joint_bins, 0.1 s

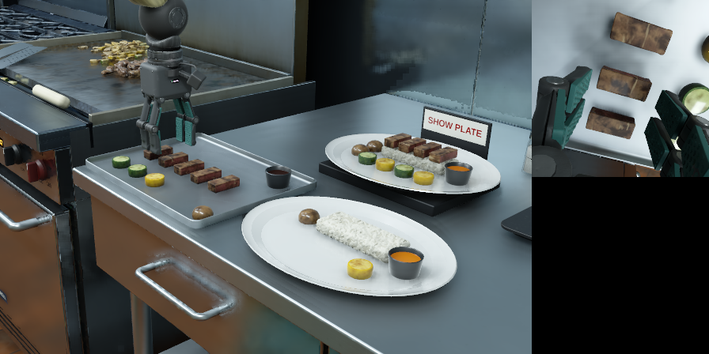R joints 112 -15 0 75 9 -36 93, 863 -50 50, 1 0 -100, -100 -5 -1, 65. Torso joints 846. Camera 242 -1113 458, 58 72 -37, 78 -62 2

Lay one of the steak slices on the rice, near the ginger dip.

126 128 127 126 128 129 128 149 128
